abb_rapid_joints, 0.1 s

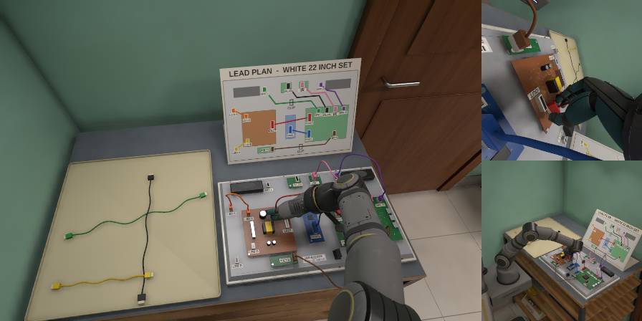R joints 53 34 26 92 34 71 -151, 477 -113 901, 39 13 -91, -15 99 7, 21, tips 13 22 105, 18 56 106, 4 56 105. Torso joints 486. Base. Camera 159 35 1601, 58 -7 -81, -13 -99 0
MoveAbsJ [52.8,33.6,25.7,92.5,33.7,71.2,-150.8], vmax, fine, tool0;
g_MoveTo 21.3;
Set_thumb [12.9,22.4,104.6];
Set_index [17.7,56.4,105.7];
Set_middle [3.5,56.2,105.3];
Set_torso [486.0];
Set_base [0.0,0.0,0.0];

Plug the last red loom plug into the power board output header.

MoveAbsJ [52.6,34.0,25.7,92.2,33.6,70.9,-150.7], vmax, fine, tool0;
Set_thumb [13.2,22.5,105.0];
Set_index [17.7,56.6,105.8];
Set_middle [3.5,56.4,105.0];
Set_base [0.0,-0.2,0.0];
